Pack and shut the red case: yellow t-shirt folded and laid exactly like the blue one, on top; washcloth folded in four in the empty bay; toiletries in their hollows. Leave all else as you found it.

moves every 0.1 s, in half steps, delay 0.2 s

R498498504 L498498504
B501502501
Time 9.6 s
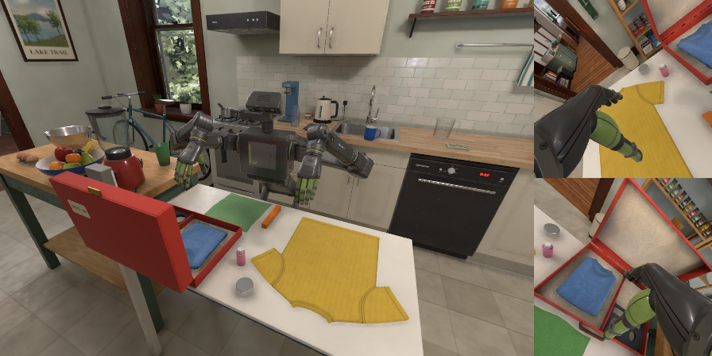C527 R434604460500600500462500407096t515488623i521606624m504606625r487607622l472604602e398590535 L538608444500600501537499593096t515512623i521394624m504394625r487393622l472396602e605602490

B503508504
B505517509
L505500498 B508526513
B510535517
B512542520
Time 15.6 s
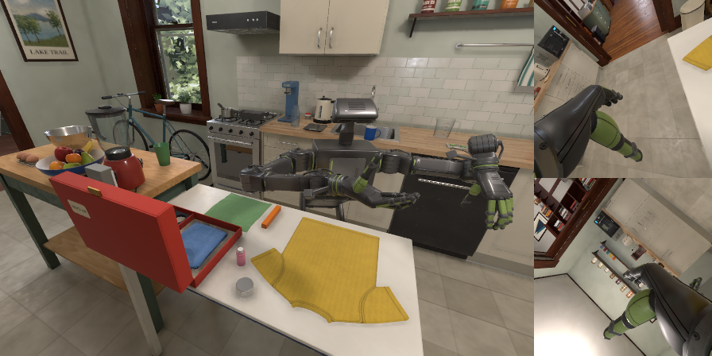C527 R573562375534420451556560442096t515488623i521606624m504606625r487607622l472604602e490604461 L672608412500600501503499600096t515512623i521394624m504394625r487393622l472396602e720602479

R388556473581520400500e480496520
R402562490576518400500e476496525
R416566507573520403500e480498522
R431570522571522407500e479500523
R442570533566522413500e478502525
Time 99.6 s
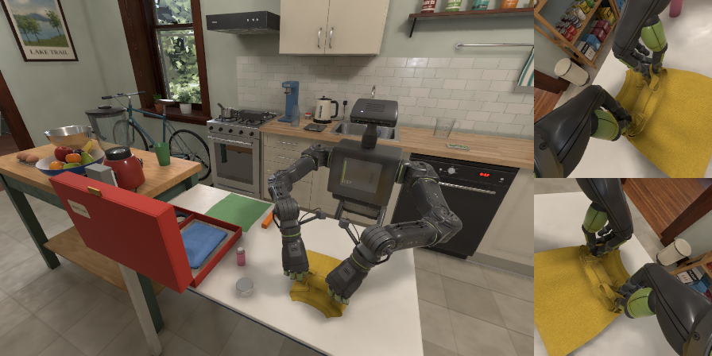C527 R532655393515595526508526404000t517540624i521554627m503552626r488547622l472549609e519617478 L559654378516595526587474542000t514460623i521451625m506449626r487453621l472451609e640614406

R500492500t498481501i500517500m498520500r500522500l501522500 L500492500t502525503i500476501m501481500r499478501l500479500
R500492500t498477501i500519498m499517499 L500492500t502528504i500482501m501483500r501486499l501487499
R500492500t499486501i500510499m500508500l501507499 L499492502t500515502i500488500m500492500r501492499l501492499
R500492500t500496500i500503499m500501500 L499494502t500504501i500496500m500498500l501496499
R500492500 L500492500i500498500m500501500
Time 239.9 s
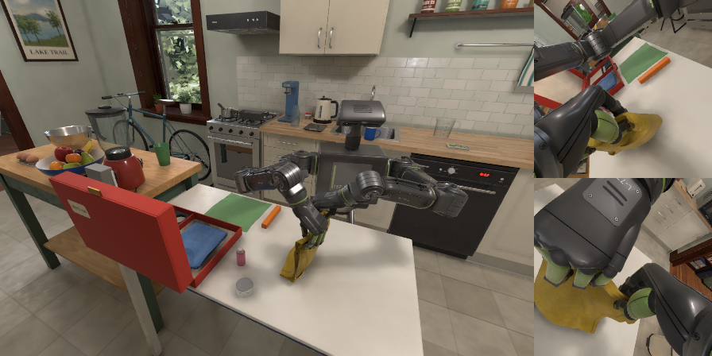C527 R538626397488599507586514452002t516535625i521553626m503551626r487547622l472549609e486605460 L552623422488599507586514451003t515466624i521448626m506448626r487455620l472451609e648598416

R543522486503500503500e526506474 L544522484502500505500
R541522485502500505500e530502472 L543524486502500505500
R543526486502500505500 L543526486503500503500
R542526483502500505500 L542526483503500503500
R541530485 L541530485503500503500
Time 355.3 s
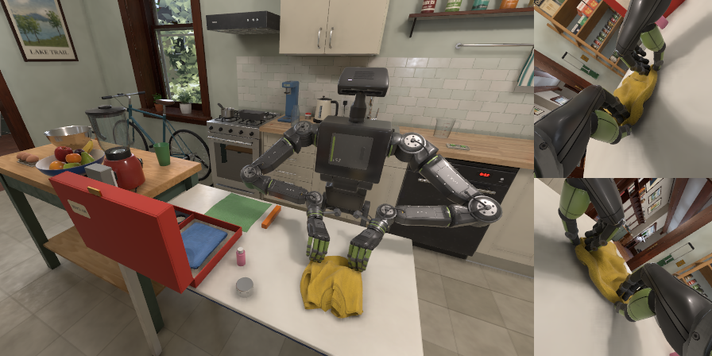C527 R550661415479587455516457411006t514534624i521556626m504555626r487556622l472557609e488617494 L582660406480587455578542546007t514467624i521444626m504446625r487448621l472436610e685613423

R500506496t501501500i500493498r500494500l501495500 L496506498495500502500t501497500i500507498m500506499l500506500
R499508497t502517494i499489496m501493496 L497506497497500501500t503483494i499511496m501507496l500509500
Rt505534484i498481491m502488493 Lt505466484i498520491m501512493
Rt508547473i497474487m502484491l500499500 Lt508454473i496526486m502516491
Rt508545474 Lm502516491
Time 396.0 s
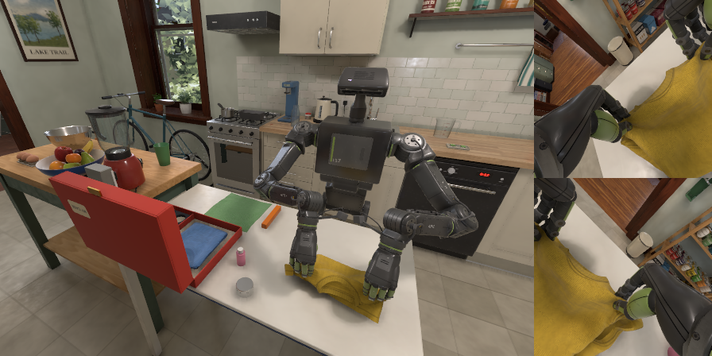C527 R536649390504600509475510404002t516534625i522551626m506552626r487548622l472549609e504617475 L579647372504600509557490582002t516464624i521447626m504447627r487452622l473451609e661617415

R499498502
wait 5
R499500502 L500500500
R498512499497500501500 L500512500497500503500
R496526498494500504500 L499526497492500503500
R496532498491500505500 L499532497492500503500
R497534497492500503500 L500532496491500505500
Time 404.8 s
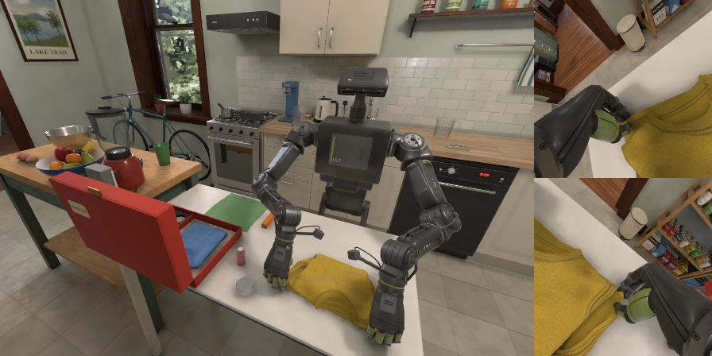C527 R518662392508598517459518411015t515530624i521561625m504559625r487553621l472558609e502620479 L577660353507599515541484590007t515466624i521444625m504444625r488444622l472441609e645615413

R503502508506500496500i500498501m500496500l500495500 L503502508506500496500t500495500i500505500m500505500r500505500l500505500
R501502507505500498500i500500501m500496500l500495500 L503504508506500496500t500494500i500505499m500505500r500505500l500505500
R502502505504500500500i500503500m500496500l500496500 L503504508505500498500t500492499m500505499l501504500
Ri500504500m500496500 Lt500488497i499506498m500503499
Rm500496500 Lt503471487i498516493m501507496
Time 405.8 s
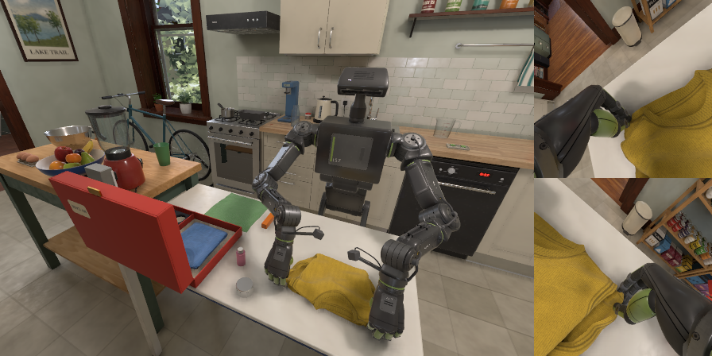C527 R519663393510597522459524412004t515534623i521558624m504548624r487549621l473551609e502619478 L577661354509597520541478589000t514457624i521451625m506450626r487453622l472451609e644614412

Rt505534480i499482492m500489494r500499500l500499500 Lm500514492
Rr500498500l500498500
Rt505532481i498479491m501494498r500497500l500497500
Ri496478490
Rm500494497 Li496524486
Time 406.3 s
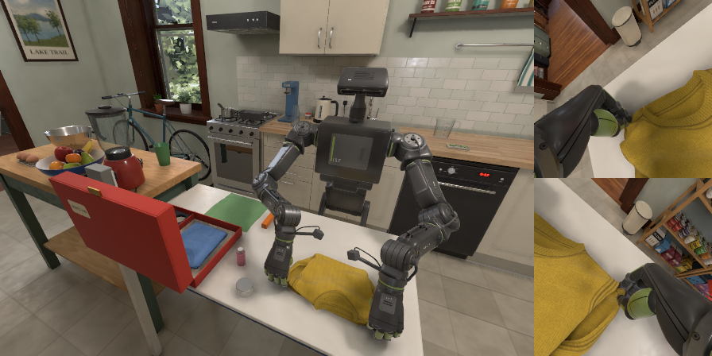C527 R518663393510597522459524412000t516546620i524556624m505541621r487549622l472551609e502619478 L577661354509597520541478588000t513455623i522453625m504450626r487453622l472451609e644614412

R499494502t505530481i497476489m501495497 L503496503
R500482504499500502500 L503482508497500501500t509465476
R502472505497500501500 L504472511
R503468503496500500500t506531481 L505468513497500501500
R503468503496500500500 L505468513497500501500
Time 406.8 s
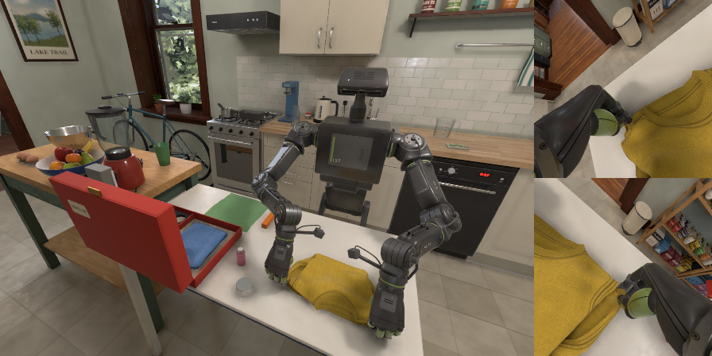C527 R519661393509597522459523412000t515547620i521557625m505539621r487547621l472549609e502619478 L578659355509598520541478589000t513450622i521455624m503450626r487453622l472451609e645614412

R503470503497500503500t506531480i498474488 L503470512497500501500
R503470503 L504472511497500501500
R503470503497500501500 L504470511497500501500
R503470503496500500500t505531480 L504470511497500501500t503504502i500496501m501500499r500496500l500496500
R503470503 L503470512497500501500e511488496
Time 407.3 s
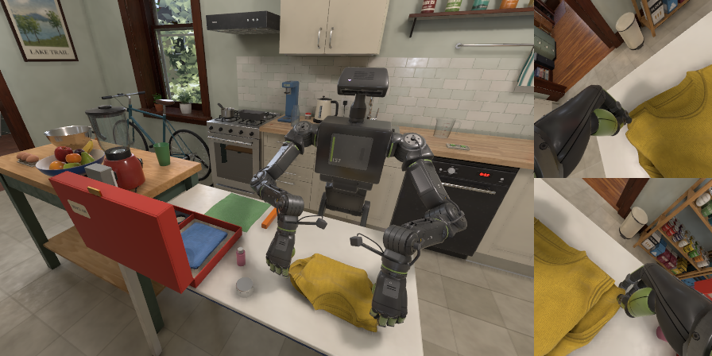C527 R519653394508598519459520411000t516548621i522558626m505539620r487547621l472549609e501617478 L579651358508598517541481589000t513449621i521455624m503450626r487453622l472451609e648614412

R503470503497500501500 L503472512497500501500t503498499i499501499m501502498
R503470503497500503500 L504472511497500501500t504487494i499508497m501506497
R503472503497500503500 L504472511t503487493m500506497
R503472503497500501500m500498499 L504470511497500501500t502494496i500504499m500504498
R503472503497500501500 L503470512497500503500t501503500i500499501m500502500
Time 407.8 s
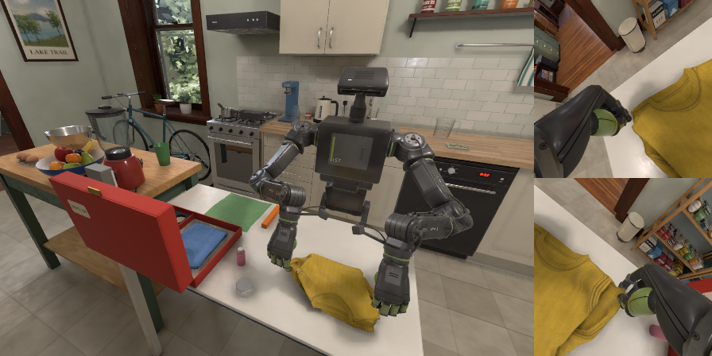C527 R520645394507599515459517410000t516549620i523559626m505538620r487547621l472549609e499615477 L580644360507599515541484590000t513450621i522452625m503448626r487449622l472447609e652611411

R505470504497500501500 L504470511t500506501i501497501m500501500
R503478503497500501500 L503480508
R501490503 L500490504
Lt500502500
Li501497501
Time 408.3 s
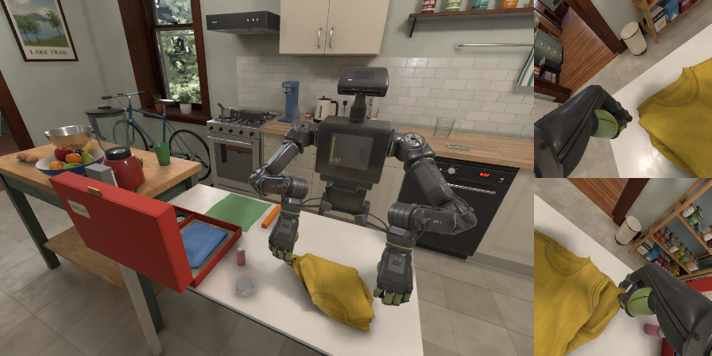C527 R521639394506599513459514410000t516549620i523559626m505538620r487547621l472549609e499613476 L581638362506599513541486590000t512453621i523452625m502450626r487449622l472447609e654610411

Lm500499500
Lt499503500
Li501497501
L501498503
Li502497501m499499501
L495510498t499504501i501497501m500498501r500499500l500499500
L487526490503500499500t499507501i501495501m500496501r500497500l500497500
L481536488503500497500t499510502i500493502m500494501r500495500l500495500
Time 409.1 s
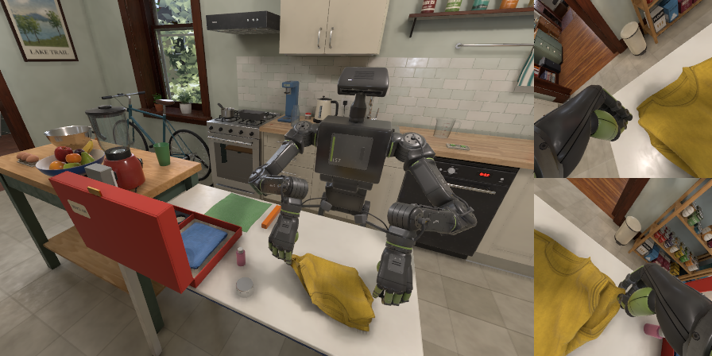C527 R521639394506599513459514410000t516549620i523559626m505538620r487547621l472549609e499613476 L580638362506599513541486590000t513454620i524450626m502449626r487449622l472447609e653610410

L480538485503500497500i500493501m500495500r500495500l500495500
L480538485503500497500t501504502i499493501m501497500
L482538486503500497500m501499499
L482536486505500498500t502500501
L482536486i499496500
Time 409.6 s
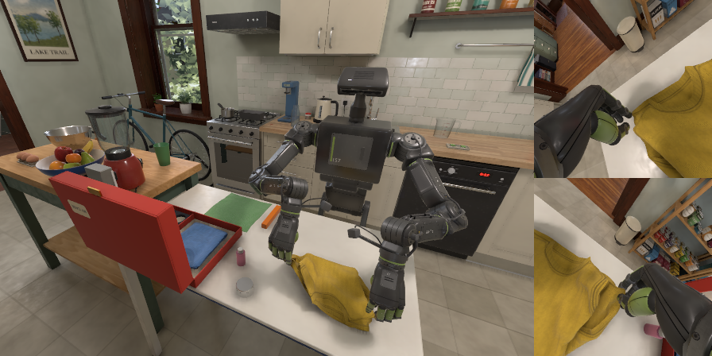C527 R521639394506599513459514410000t516549620i523559626m505538620r487547621l472549609e499613476 L576648358508598517541482589005t512464622i524445627m502443627r487443622l472442609e647611411

L486530492503500499500i499496500m500501500
L496520500t501499501i499496500
L500514504i500496500m501501500
L505514504i500496500
L503514503t501499500i500496500m501500499
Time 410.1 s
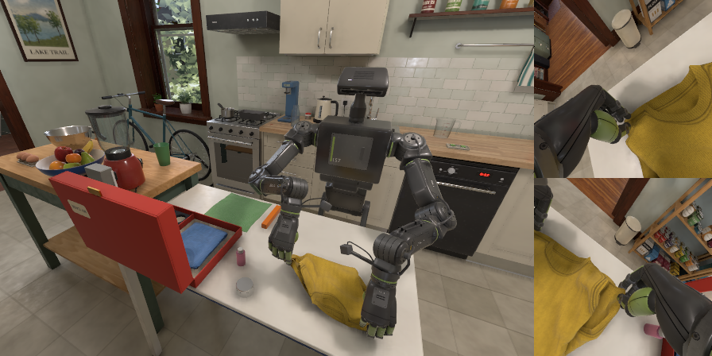C527 R521639394506599513459514410000t516549620i523559626m505538620r487547621l472549609e499613476 L572657355510597520541477588005t513464624i521445627m503443626r487443622l472441609e640612412

L503514503i500495500
L500510504i500495500
Li500494500
L503504503500500500500i501492499
L503504503i501491499
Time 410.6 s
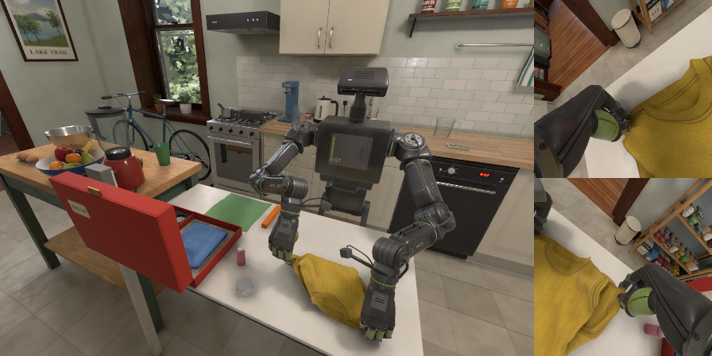C527 R521639394506599513459514410000t516549620i523559626m505538620r487547621l472549609e499613476 L572660356509598520541478589003t514463624i521447626m504444625r487443622l472441609e640614412

Li501490498
hold
Li501490499m500499501r500501500l500501500
Lt500504501i500492501m500495501r500497500l500497501
L502502505498500499500t500511501i500491502m500489501r500490500l500490501
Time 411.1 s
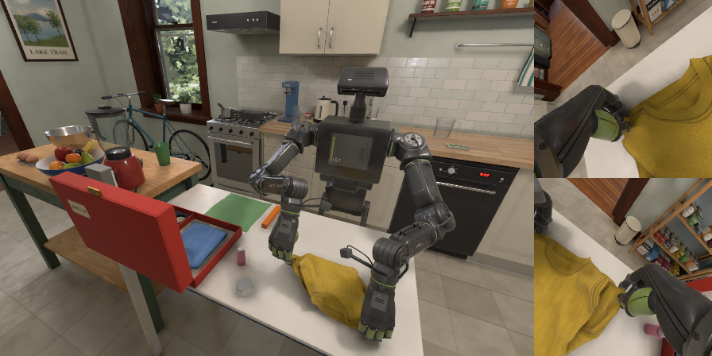C527 R521639394506599513459514410000t516549620i523559626m505538620r487547621l472549609e499613476 L572660356509598520541479589006t515463624i521441623m504444625r487443622l472441609e640614413

L503502508495500502500t500515500i500491503m500485501r500485500l500486500
L507502510492500503500i500491502m500486500r500488500
L506504511492500503500i500491502m499489501l500493499
L506504511492500503500i500491502m499492501
L507504510495500502500r500499500
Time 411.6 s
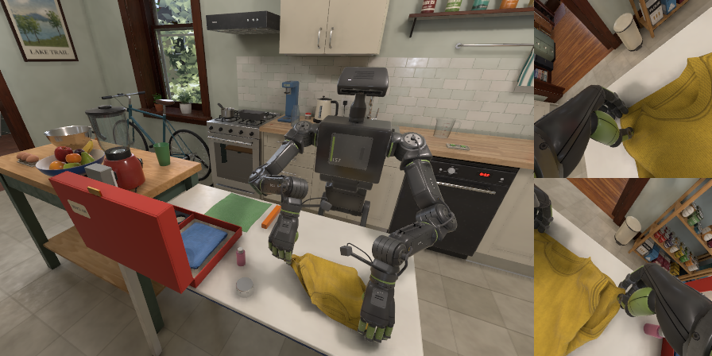C527 R521639394506599513459514410000t516549620i523559626m505538620r487547621l472549609e499613476 L573660357507598516541483589029t515476625i521433624m504432625r487430622l472429610e643616413

L507506510497500503500i500493501m500496500
L505506509497500501500m500498500
L505506509498500499500
L507506510498500499500m500501500
L507506510i500497500m500502500
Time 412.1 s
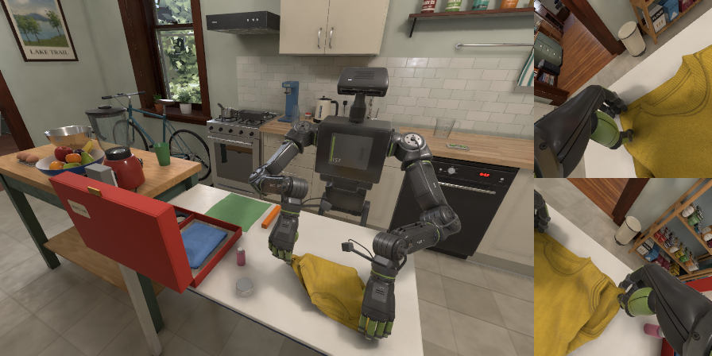C527 R521639394506599513459514410000t516549620i523559626m505538620r487547621l472549609e499613476 L573660358504599510542489590038t514478624i521427626m504424625r487427622l472426609e647618414

L505506509500500500500t501499500i500500499m500499500r500503500l500503500e507500499
Re496494500 Lt501494499i500506499m501500500
Lt501489498i500509499m500502500
Lt501484496i500511498m500504499
Lt501488497i500507499r500502500l501501500
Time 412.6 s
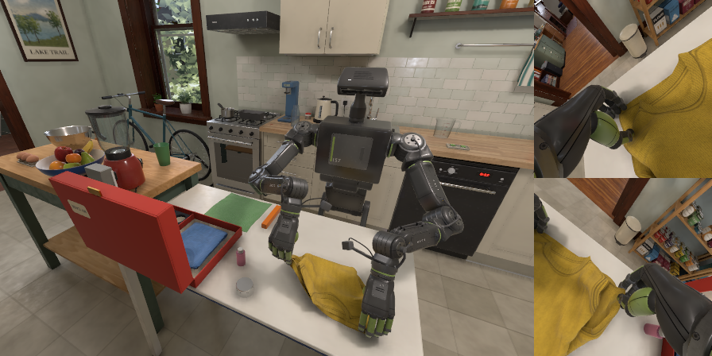C527 R521639394506599513459514410000t516549620i523559626m505537620r487547621l472549609e498613476 L574660359503600508542492590037t515476624i521425625m504424625r487429622l472428609e650618415

Lt500497500i500503500m500502500r500503500l501503500
Lt500504502i500500501r500503500
Lt499506502i500499501r500503500l500503500
Lm500500501l500503500
Lt500503501r500502500
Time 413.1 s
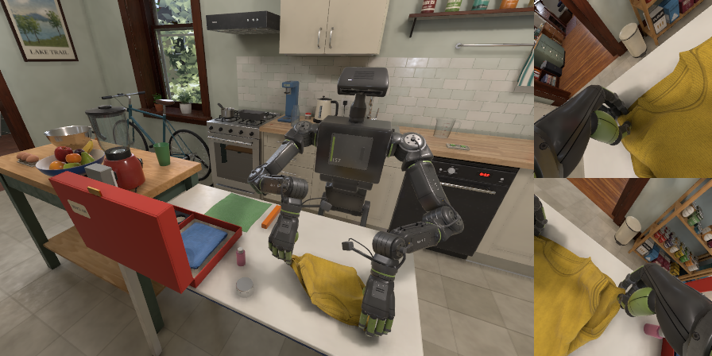C527 R521639394506599513459514410000t516549620i523559626m505537620r487547621l472549609e498612476 L574660359504600508542491590017t516464622i521435624m504429624r487433622l473431609e650618415

Lt500503501i500498501
L501502503498500499500
L501502503497500501500r500501500
L500504504495500502500l500501500
L500504504494500504500
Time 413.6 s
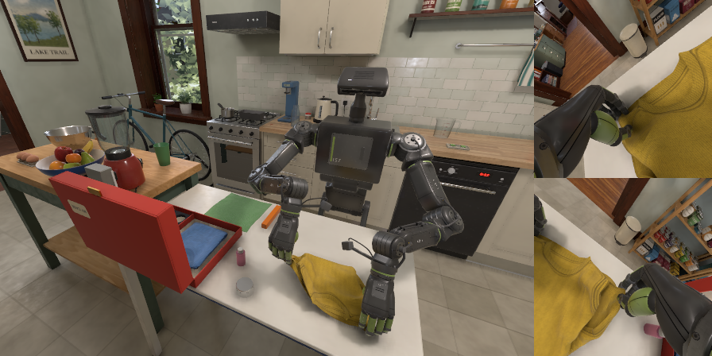C527 R521639394506599513459514410000t516549620i523559626m505537620r487547621l472549609e498612476 L574660359503600507542492590023t515470624i521435625m504430625r487435622l473433609e650618415

L501504503495500502500t500501500
hold
hold
L501504503
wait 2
Lt501492498i500502499m500502500
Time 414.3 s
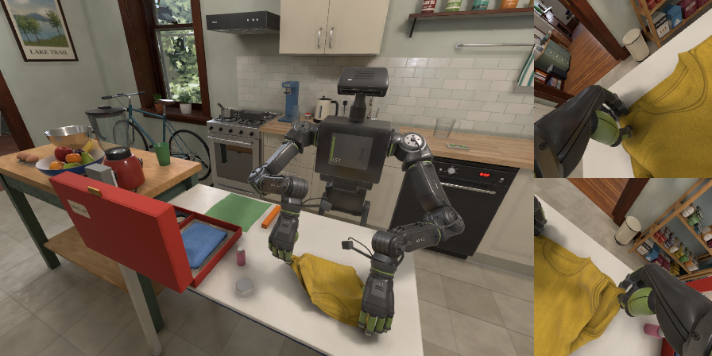C527 R521639394506599513459514410000t516549620i523559626m505537620r487547621l472549609e498612476 L574661359501600503542497591024t515471624i521435625m504430625r487436622l473434609e652620416

Lt502477492i500510497m500506498
Lt504465484i499518494m500510497
Lt504467482i499518493m500510497r500501500
Lt504475485i499517493m500508498r500502500l500502500
Lt504475485i500518493m501507498r500503500l500503500
Lt505474484i500520492m501507498r500503500l500503500
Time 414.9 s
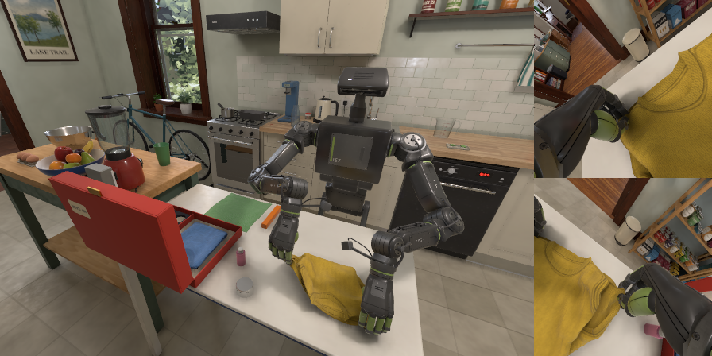C527 R521639394506599513459514410000t516549620i523559626m505537620r487547621l472549609e498612476 L574661359501600503542497591000t516453619i520440623m504438622r487437622l473434609e651620416

Lm501507498r500503500l500503500
Lt504473484i499521492m500508498
Li499522491r500502500l500502500
Lt503472483i497522491m500509497r500502500l500502500
Lm500508497r500503500l500503500
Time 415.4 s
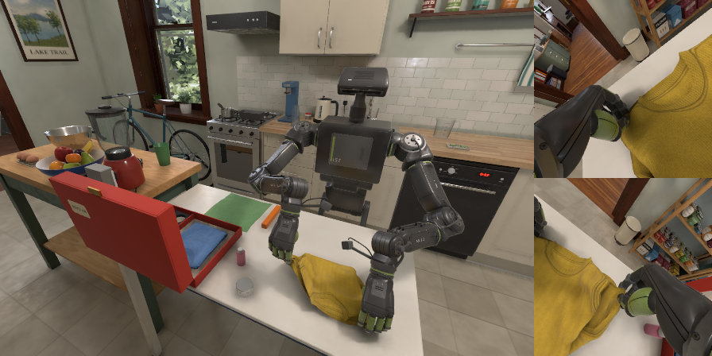C527 R521639394506599513459514410000t516549620i523559626m505537620r487547621l472549609e498612476 L574661359501600503542497591000t517450618i525441624m504442623r487441622l472439609e651620416

Lt504480487i492515494m501510496r500503500l500503500
Li494517492
Lt506480487r500502500
Lt506480486i493517492m501512495r500502500l500502500
hold
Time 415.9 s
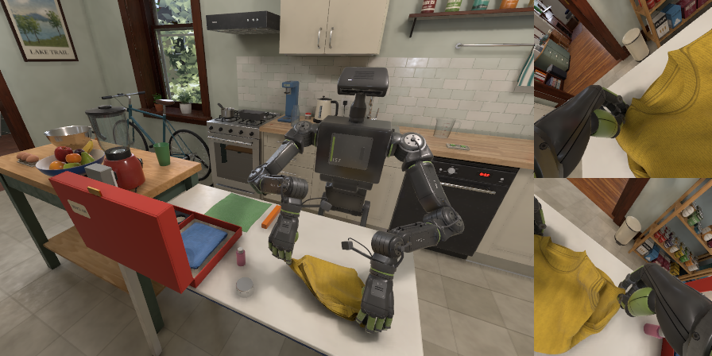C527 R521639394506599513459514410000t516549620i523559626m505537620r487547621l472549609e498612476 L574661359501600503542497591000t514444616i525447623m503439624r487445622l472443609e651620416

Li496519491
Lt507480486m502513495
Lt507479486
Li497520490
Li498521490r500501500
hold
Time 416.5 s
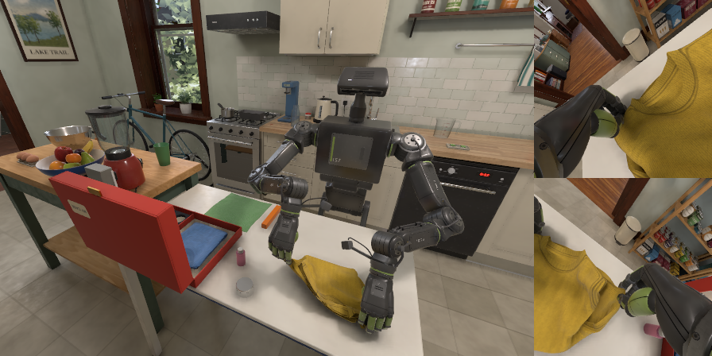C527 R521639394506599513459514410000t516549620i523559626m505537620r487547621l472549609e498612476 L574661359501600503542497591000t511443616i522445624m502438625r487446622l472444609e651620416

Ll500501500
L504498502m502515494
L505486504503498499500
L507476505
L507470505
L507468505503500499500
L505468504
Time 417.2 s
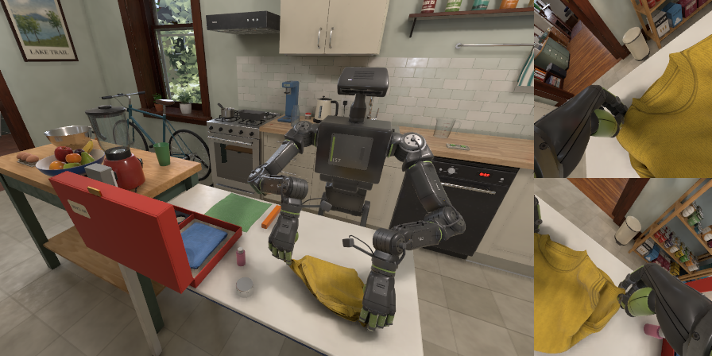C527 R521639394506599513459514410000t516549620i523559626m505537620r487547621l472549609e498612476 L575658360502600504541495591000t512443616i522446624m503438626r487447622l472445609e652619415

L504470506
L506472507501500498500
L507470505503500499500
L507470505503500499500
L507470505503500499500
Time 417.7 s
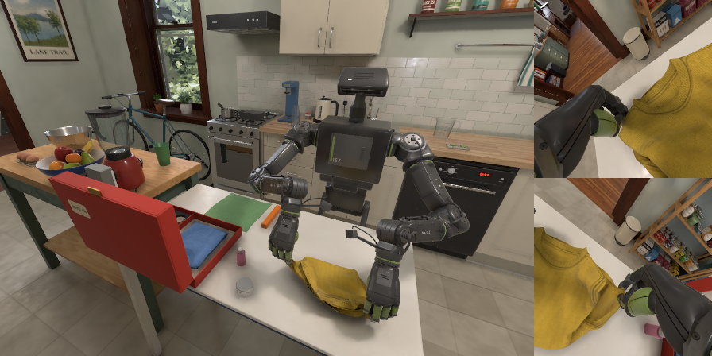C527 R521639394506599513459514410000t516549620i523559626m505537620r487547621l472549609e498612476 L576651361503600506542493591000t512443616i522446624m503438626r487447622l472445609e653616414

L507470505
L504472506503500499500
L504472506
L504470506503500499500
L506470507
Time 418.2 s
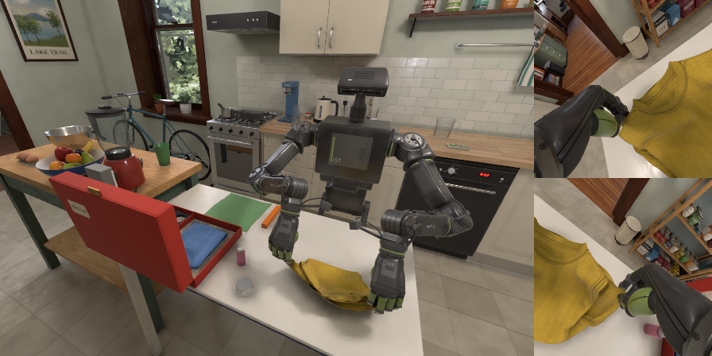C527 R521639394506599513459514410000t516549620i523559626m505537620r487547621l472549609e498612476 L578643362504600508542491591000t512443616i522446624m503438626r487447622l472445609e653614412

L504476506501500498500
L503486503
hold
hold
hold
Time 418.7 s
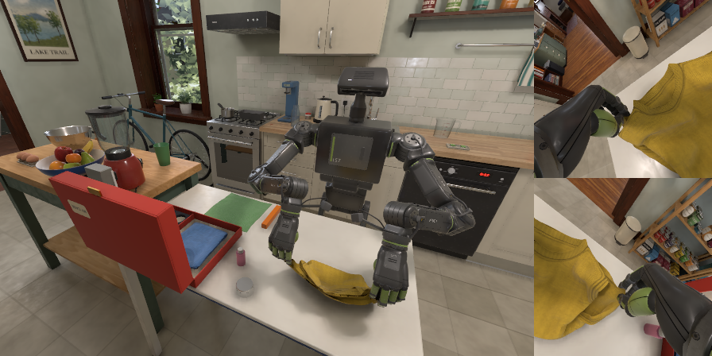C527 R521639394506599513459514410000t516549620i523559626m505537620r487547621l472549609e498612476 L578638363505599509541490590000t512443616i522446624m503438626r487447622l472445609e653611411

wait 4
R504482506497500501500 L504482506
R506468511 L506468511499500502500
R507460514497500501500 L509460515
R507460514497500501500 L508462517497500501500
R506462511 L507460514e508482492
R506462511499500502500 L508462512
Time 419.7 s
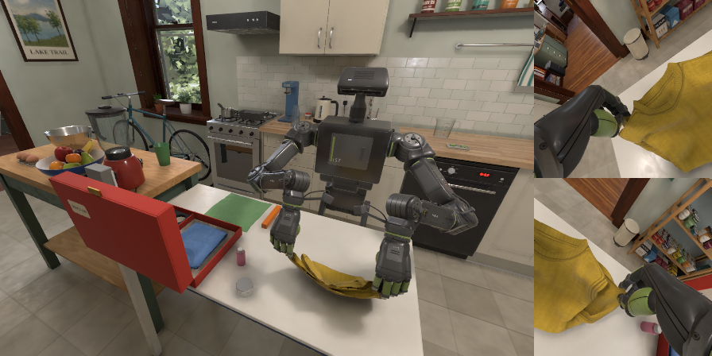C527 R522633396505599511459512410000t516549620i523559626m505537620r487547621l472549609e497611476 L580632365504600509542491590000t512443616i522446624m503438626r487447622l472445609e654610410

R508462512497500501500 L507462514
R508462512497500501500 L506460516499500502500
R507462514497500501500 L507460514497500501500
R507460514 L509462515
R505462513497500501500 L509462515497500501500
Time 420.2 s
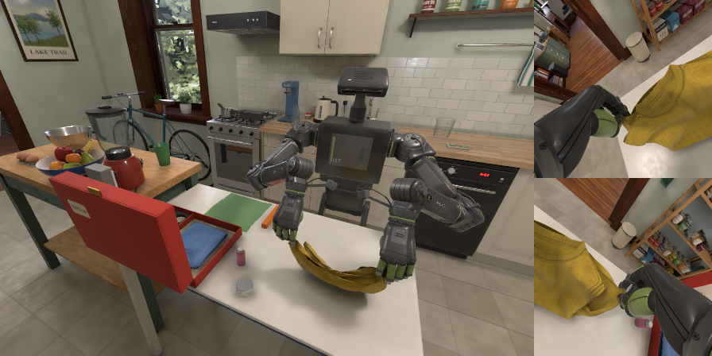C527 R524623398504599509458510410000t516549620i523559626m505537620r487547621l472549609e497608475 L581622368503600507542492591000t512443616i522446624m503438626r487447622l472445609e656606409

R506462511 L507460514
R508462512497500501500 L507462514
R508462512e492470494 L507462514m502515493
R508462512499500502500e483460499 L507462514497500501500
R507462514497500501500e483456499 L506462516
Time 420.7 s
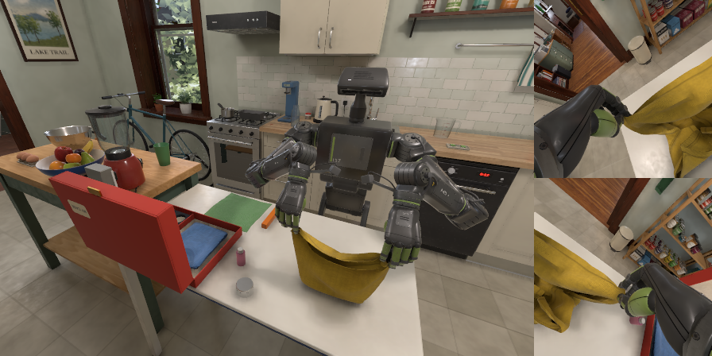C527 R526614401503600507458507409000t516549620i523559626m505537620r487547621l472549609e496604473 L584613372503600505542494591000t512443616i522446624m503438626r487447622l472445609e657602408

R507462514497500501500e485458500 L506462516
R507462514497500501500e484456502 L507460514e503470493
R508462512497500501500e486456503 L507460514497500501500e512460492
R508462512497500501500e488456503 L509460515e518458493
R508462512e489456504 L508462517e516458494
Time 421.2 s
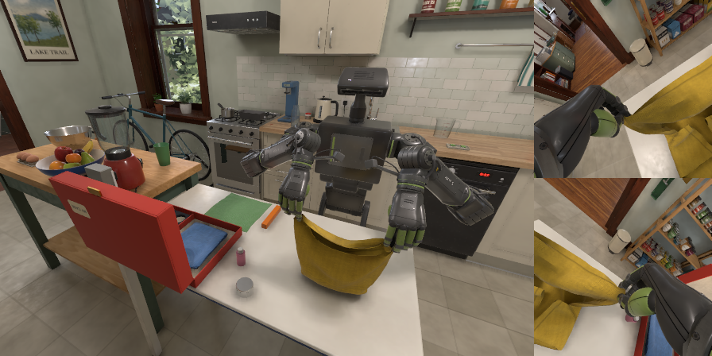C527 R527604404502600505458505409000t516549620i523559626m505537620r487547621l472549609e492593473 L585603375502600504542496591000t512443616i522446624m502438626r487447622l472445609e657597406

R507462514497500501500e489454504 L507462514499500502500e517458496
R507462514e491454505 L507462514e514460497
R505462513497500501500e493454506 L506462516497500501500e512458499
R506462511497500501500e494452508 L506462516e515458500
R508462512497500501500e494456508 L507460514497500501500e513456499
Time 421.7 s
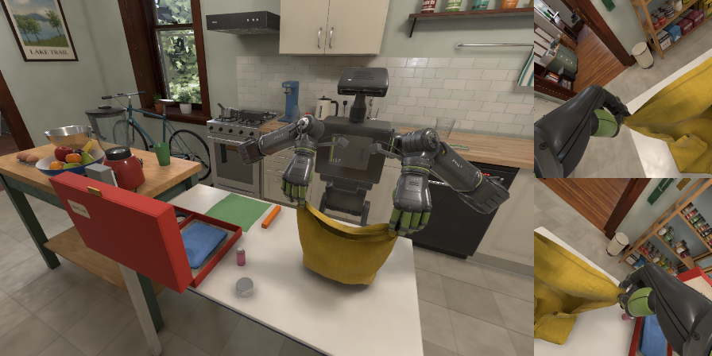C527 R529595406501600503458503409000t516549620i523559626m505537620r487547621l472549609e489580474 L587594378501600502542497591000t512443616i522446624m502438626r487447622l472445609e662585405

R507462514497500501500e497456507 L509462515e513460506
R506462511e498456510 L507462514e507468499
R503480508e500474504 L505478509
R500492504m500498499e498490504
hold
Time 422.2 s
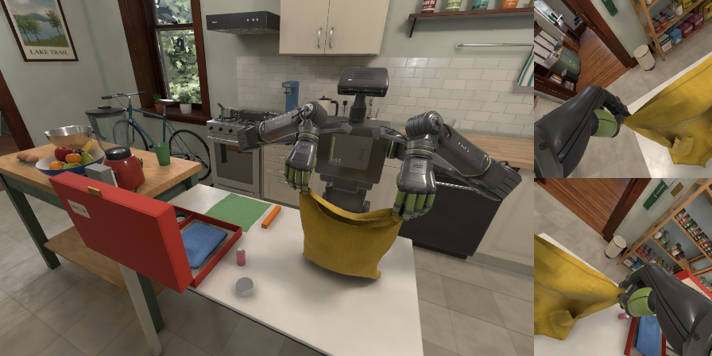C527 R531584409500600500458500409000t516549620i523559626m505537620r487547621l472549609e488568477 L589584382500600501542499591000t512443616i522446624m502438626r487447622l472445609e665575405

L499498502
hold
hold
L501498503497500501500
R501498503
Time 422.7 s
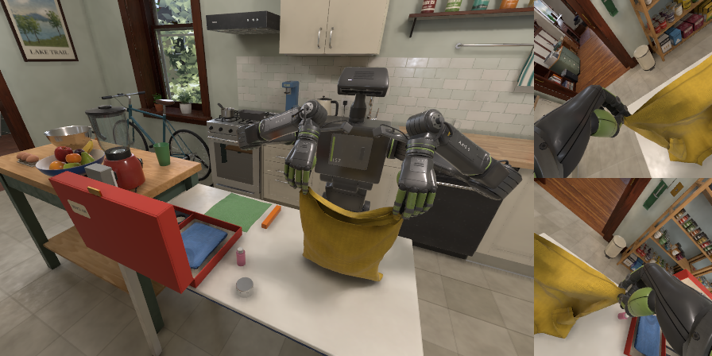C527 R531584409500600500458500409000t516549620i523559626m505537620r487547621l472549609e487566477 L589583382500600501542499591000t512443616i522446624m502438626r487447622l472445609e665574405

L501498503500500500500
hold
hold
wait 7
R502480510489500506500e496484509 L502480510489500504500
R505462518478500510500e490466522 L506462516481500509500
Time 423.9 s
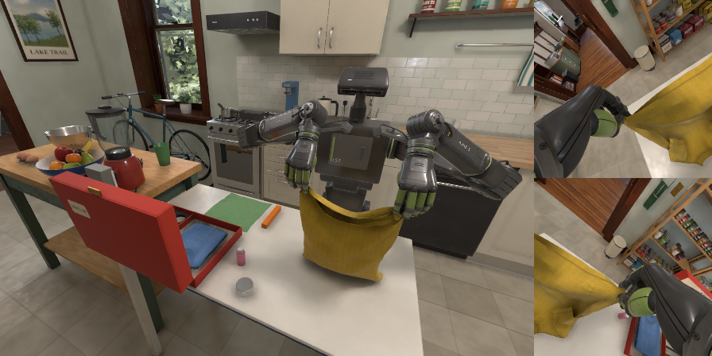C527 R531584409500600500458500409000t516549620i523559626m505537620r487547621l472549609e487566477 L589583382500600500542500591000t512443616i522446624m502438626r487447622l472445609e665574405

R507454523475500511500e490468522 L510454522475500511500
R508456521478500510500e494478515 L511454520475500511500
R507458518478500510500e497480512 L510456517477500512500
R505460518475500511500 L508458517477500512500
R505460518475500511500 L508458517477500512500
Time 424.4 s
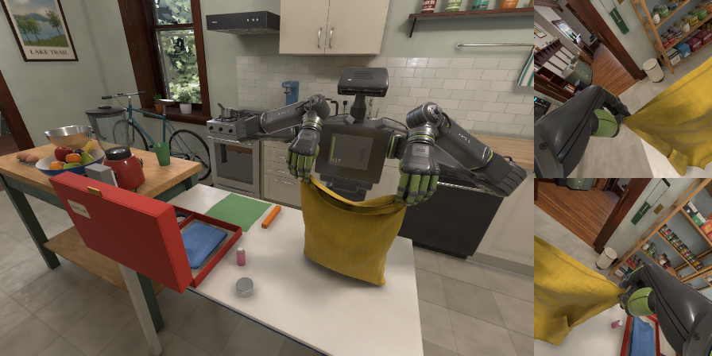C527 R532576412492598484459482411000t516549620i523559626m505537620r487547621l472549609e486560481 L591575384493598484541518589000t512443616i522446624m502438626r487447622l472445609e669572406

R505458518475500511500 L507456518475500511500
R506458520477500512500 L509456519475500511500
R506458520478500510500 L509458519477500512500
R507460518476500509500 L510458517477500512500
R505460518475500511500 L508458517476500509500
